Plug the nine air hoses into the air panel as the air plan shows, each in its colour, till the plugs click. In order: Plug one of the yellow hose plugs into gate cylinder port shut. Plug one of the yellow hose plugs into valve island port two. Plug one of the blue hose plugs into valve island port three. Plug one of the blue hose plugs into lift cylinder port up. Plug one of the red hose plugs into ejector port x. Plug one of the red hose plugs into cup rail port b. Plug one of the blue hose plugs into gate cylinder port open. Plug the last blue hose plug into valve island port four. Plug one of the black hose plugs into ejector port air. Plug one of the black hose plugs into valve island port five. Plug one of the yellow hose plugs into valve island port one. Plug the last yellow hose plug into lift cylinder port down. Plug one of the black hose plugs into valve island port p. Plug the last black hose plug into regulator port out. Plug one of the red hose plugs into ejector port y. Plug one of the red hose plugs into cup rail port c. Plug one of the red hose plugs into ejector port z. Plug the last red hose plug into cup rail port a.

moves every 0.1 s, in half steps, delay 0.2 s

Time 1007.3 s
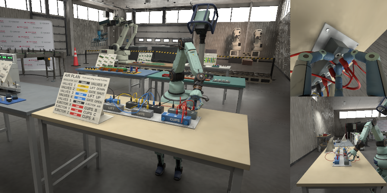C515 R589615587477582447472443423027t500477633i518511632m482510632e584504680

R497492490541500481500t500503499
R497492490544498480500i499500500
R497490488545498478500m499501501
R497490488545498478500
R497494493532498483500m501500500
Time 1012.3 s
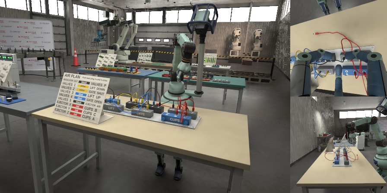C515 R568570627485596524551528419034t500476633i522513633m478513633e574493697

R442514607516432519500
R439530604515432521500
R437558587513436519500
R440584565510440520500
R446606537506444519500
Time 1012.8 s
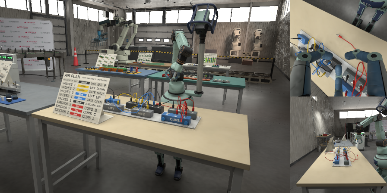C515 R551577654456588517582547467034t500476633i522512633m479513633e573485721

R454618516503452517500
R462622502503468510500
R466618495500484503500
R470604493
R475588494
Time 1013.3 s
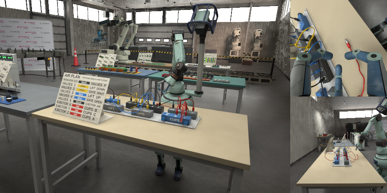C515 R538607658443582502582557498034t500476633i522512633m479513633e573488710

R482566497
R488546499
R496524499
hold
hold
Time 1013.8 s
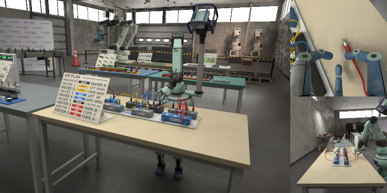C515 R533623656443582501582557498034t500476633i522512633m479513633e570494695

hold
R504500508500516500500
R507498515500534500500
R507498515500544500500
R508498513500546500500
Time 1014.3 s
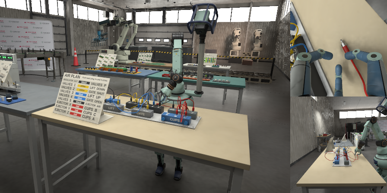C515 R534623658443582508581557488034t500476633i522512633m479513633e570495694

R508498513502542501500
R508498513502532501500
R506498509501518498500
hold
R499500502500502500500
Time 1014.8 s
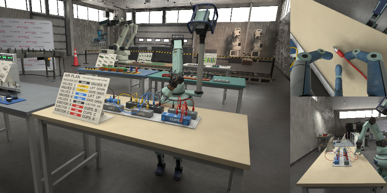C515 R536622662449582526573558463034t500476633i522512633m479513633e570497691

hold
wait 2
R498502499t500501499i497499499m502498499
R496506502t500506497i491495495m509495495
R493508503t500502499i496498498m504498498
R492508504t500507497i491494495m510495495
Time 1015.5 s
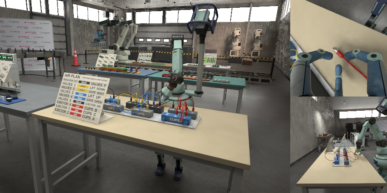C515 R536622662449582527572558462032t500476632i521512632m479512632e570497690

R492506504t500500501i500500501m500500501
R493506503t500504498i494496497m506496497
R493506503t500497503i505503504m495503504
R495508504
R495508504
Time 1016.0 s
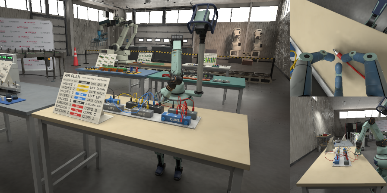C515 R534624663449582527572558462016t500482630i513507629m487507629e569498689

R493506503
R493508503
R496510502500502500500m499500500
R500510500
R501510498
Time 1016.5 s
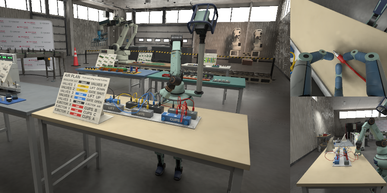C515 R532627664449582527572558462026t500479633i518510633m482511632e568499688

R500510500
R500510500
R500500500
hold
hold
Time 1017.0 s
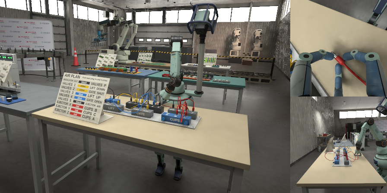C515 R532629664449582527572557461026t500478633i518509632m482509632e567500686

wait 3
Rt500502499i499500500m501500500
R502500501t500506499i496498500m504498500
R503500500
R503500500t500504500i496498500m504498500
Rt500503500i496498500m504498500
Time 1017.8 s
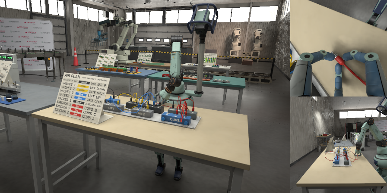C515 R532628664449582527572558462019t500483632i516509633m484509632e568500686

Rt500503500i496498500m504498500
Rt500504500i498499500m502499500
Rt500504501i500500499m499501500
Rt500499500i497499499m502499499
Rt500501498i494497496m506497496
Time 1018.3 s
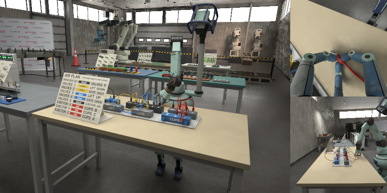C515 R533628664449582527572558462013t500487633i513507633m486508633e568500687

hold
Rt500502498i494497496
Rt500502499i493498496m507497496
Rt500502499i492498495m508497495
R504494498i491497495m509497495
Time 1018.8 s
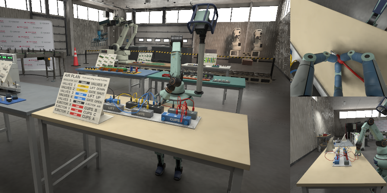C515 R533628664449582527572558462011t500488631i513506633m486506633e568500686

R512482494
R521466488
R529452484i491498494
R540438479m509498494
R548422475i490499494
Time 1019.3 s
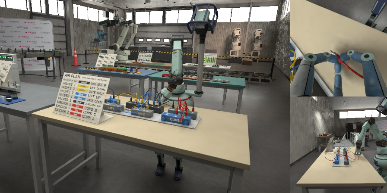C515 R537622662449582527572558462010t500489630i513505633m487506633e570497691

R552414473496500492500t500500501
R553410472491500481500
R552410473487498471500
R550410472481498464500
R548410468481498461500
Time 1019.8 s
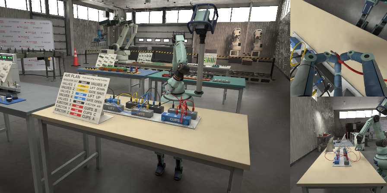C515 R551598654460589521579545459010t500489630i513505633m487506633e573488709

R545408466481498459500m510498494
R532412456481498459500
R512418447483500463500
R489440443485500469500i490500494
R472466447488500479500
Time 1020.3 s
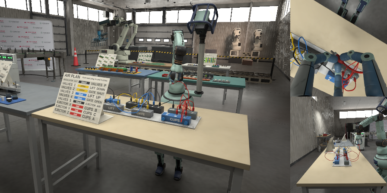C515 R562575643494600503589507455010t500489630i513505633m487506633e573485723

R471488464494500488500
R486496485
Ri489500493
Rt500499501
hold
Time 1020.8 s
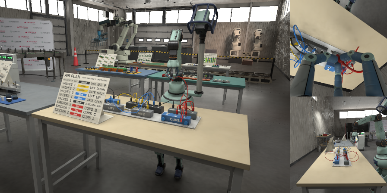C515 R558570635505600498589495456010t500489630i513505633m487506633e573486719

B503503500
Rm510498493 B511510500
B520518500
R501502491500500500500 B526524501
Rt500500501 B527525501
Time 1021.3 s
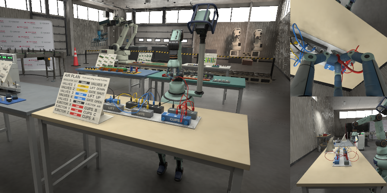C515 R559570630505600497589495456011t500489631i513506633m486506633e574486713

B523521500
Rm511499493 B514513500
hold
hold
hold
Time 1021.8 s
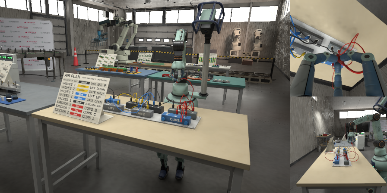C515 R564570616505600498590495456011t500489631i513506633m486506633e579486700

Rt500499501
hold
hold
hold
R487500473497500493500
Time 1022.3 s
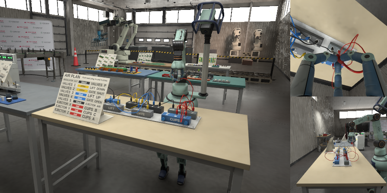C515 R564570617505600497590495456011t500488632i513506633m486506633e578486701

R475500442493500485500
R464502417487498473500
R456502404483498465500
R452508399481498461500
R452518396477498456500
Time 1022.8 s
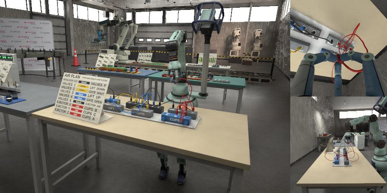C515 R557570600522597490587475458011t500488632i513506633m486506633e573491686

R454538403477498456500
R459560413479500460500
R471586434483500468500
R482602457486500478500
R491602479492500487500
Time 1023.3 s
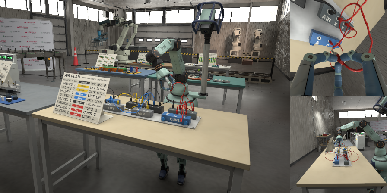C515 R547582576555580476572440466011t500488632i513506633m486506633e555509663

R497588493
R502568501
R502548501
R500524500i490499494
hold
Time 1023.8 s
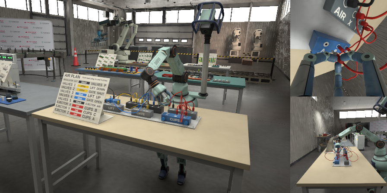C515 R546603573560575473569434469011t500488632i513506633m486506633e549518656

R500500500
hold
hold
R500502500
R500506500
R500510500
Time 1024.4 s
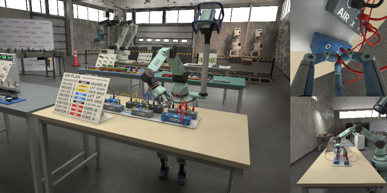C515 R546605573560576473569434469011t500488632i513506633m486506633e549519656

R500512500
R500510500
R500510500
R500510500
R500510500
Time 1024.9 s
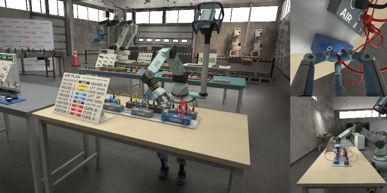C515 R546607573560576473569434469011t500488632i513506633m486506633e549520655

R500510500t500501499
R500508500
R500506500
R500504500
R498504499i489500494
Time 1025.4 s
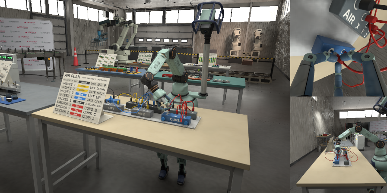C515 R546610573560575473569434469011t500488631i513506633m487506633e548521655

R498504499
R500506500t500500501
R500500500
hold
Rm511498493
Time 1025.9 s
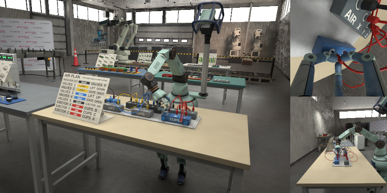C515 R546610573560576473569434469011t500489631i513507633m486507633e548521655

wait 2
R500500500
hold
R499500502
R496502502
R495502504
R495502504t500503498i492496495m509496495
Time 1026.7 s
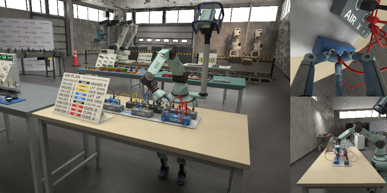C515 R545610573560576473569434469012t500488632i513507633m486507633e548521655

R496504502
R500506500t500502498
hold
hold
R500500500
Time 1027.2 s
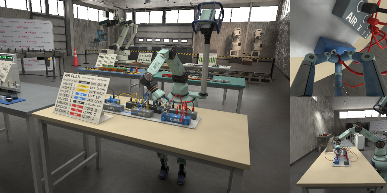C515 R544610573560575473569434469010t500490630i513506633m487506633e547521655

hold
Ri491498495
hold
hold
hold
hold
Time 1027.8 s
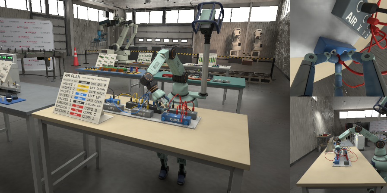C515 R544610574560576473569434469010t500490630i513505633m487506633e548521655

hold
R498504499
Ri490499494
R500506500
R501508498
R501510498t500499501
R500512500m509496494
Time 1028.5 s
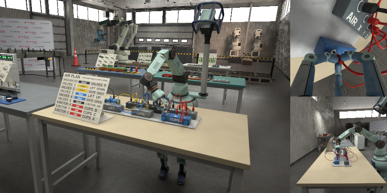C515 R544611573560575473569434469009t500491630i513505632m487506633e547522655

R500512500
R500510500i491497495
R501508498m509497494
R500508500
R500508500
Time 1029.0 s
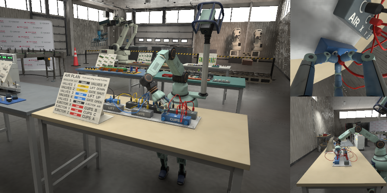C515 R544612573560575473569434469010t500490630i513506632m487506633e547522654

hold
Ri492497495
R500500500
hold
Rt500501500m508497495
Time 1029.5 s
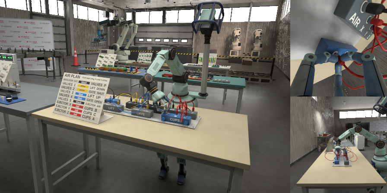C515 R544612573560575473569434469010t500489630i513506632m487506632e547522654

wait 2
R501502498i496498498m504498498
R501504498t500499500i499500500m501500500
Rt500498500i502501500m498501500
R500506500t500495500i504502500m496502500
Rt500493501i505504500m495504500
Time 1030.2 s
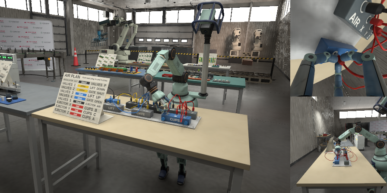C515 R544613573560576473569434469011t500489631i513506632m487506632e547522654

Rt500491502
Rt500491503m498502500
Rt500493503i500501500
Rt500493503
R501502498t500494503
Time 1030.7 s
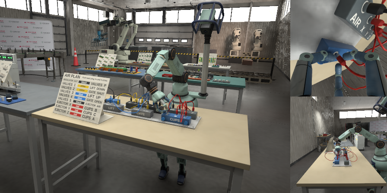C515 R544613573559576473569435468024t500481631i518510633m482510632e547522654

R503500500504500508500t500494503
R506500499511500525500
R506498499519500539500t500497503
R504496498521500542500t500500501
R504492495520500544500t500504499
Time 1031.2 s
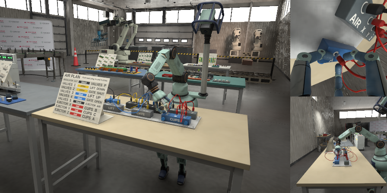C515 R544613574549584478576446465028t500475634i518510632m482510632e552519654

R505494496520500544500
R505492496520500544500t500504498
R507492497520500544500t500502499
R504496498514500535500
R501498498507500517500
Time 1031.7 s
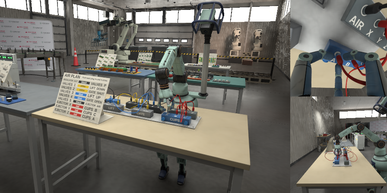C515 R544612573512599495590487459025t500479633i518510632m482510632e563516652

hold
R500500500
hold
hold
Rt500504500i496498500m504498500
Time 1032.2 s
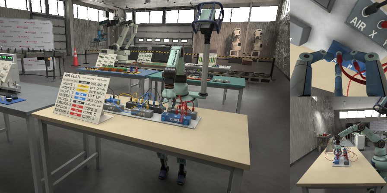C515 R544611573501600500591499458025t500479633i518510632m482510632e565517651

Rt500505500
Ri496498500m504498500
Rt500504500i496498500m504498500
Rt500504500i496498500m504498500
Rt500504500i496497500m504498500
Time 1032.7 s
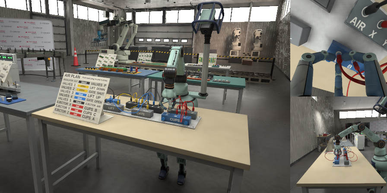C515 R545611573501600500591499458016t500484633i514508633m486508632e565517651

Rt500504500i501500500m500501500
Rt500500499i499499499m501500499
Rt500505496i491496494m508496494
Rt500510493i484491489m515491489
Rt500514490i480489483m520489484
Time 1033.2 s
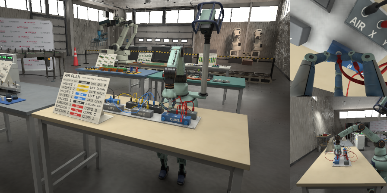C515 R545611573501600500591499458012t500488633i513507633m487507633e565517651

hold
hold
R500504500m519489484
R500508500
R500512500
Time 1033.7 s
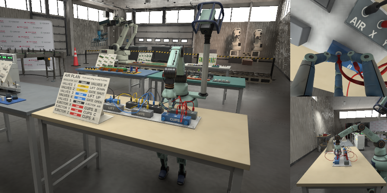C515 R545612573501600500591499458009t500489632i512506632m488506632e565517651

R500516500
R500520500502500501500
R500524500
R500526500
R500528500
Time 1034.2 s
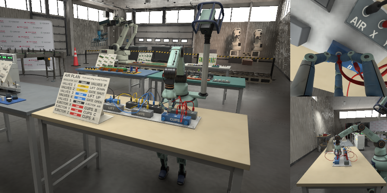C515 R545612573500600500591500459009t500489631i512506632m488507632e565517651

hold
hold
Rt500511494i483491488m517490488
R500518500t500498503i495498500m504498500
R500516500t500481510i515509510m485509510
R500514500t500470512i524515512m476514512
